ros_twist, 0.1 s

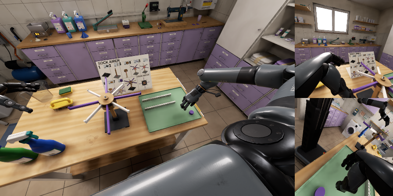R 405 -434 107, 0 0 -100, -7 100 0, 46, tips 17 15 124, 26 78 124, 6 78 125, -13 40 67. L 539 333 378, 7 -69 -72, -99 7 -16, 96, tips 17 13 122, 29 -106 123, 6 -107 125, -18 -107 121. Base. Head -20 52. Camera 121 -26 715, 58 -21 -78, -34 -94 0

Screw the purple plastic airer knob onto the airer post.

right_twist: {linear: {x: -0.042, y: -0.141, z: -0.096}, angular: {x: 0.00, y: 0.01, z: 0.07}}
right_gripper: {position: 0.046}
right_thumb: {thumb_x: 0.000, thumb_y: 0.000, thumb_z: 0.000}
right_index: {index_x: 0.000, index_y: 0.000, index_z: 0.000}
right_middle: {middle_x: 0.000, middle_y: 0.000, middle_z: 0.000}
right_ring: {ring_x: 0.000, ring_y: 0.000, ring_z: 0.000}
left_twist: {linear: {x: 0.000, y: 0.000, z: 0.000}, angular: {x: 0.00, y: 0.00, z: 0.00}}
left_gripper: {position: 0.096}
left_thumb: {thumb_x: 0.000, thumb_y: 0.000, thumb_z: 0.000}
left_index: {index_x: 0.000, index_y: 0.000, index_z: 0.000}
left_middle: {middle_x: 0.000, middle_y: 0.000, middle_z: 0.000}
left_ring: {ring_x: 0.000, ring_y: 0.000, ring_z: 0.000}
cmd_vel: {linear: {x: 0.000, y: 0.000}, angular: {z: 0.00}}
head: {pan: 0.00, tilt: 0.00}
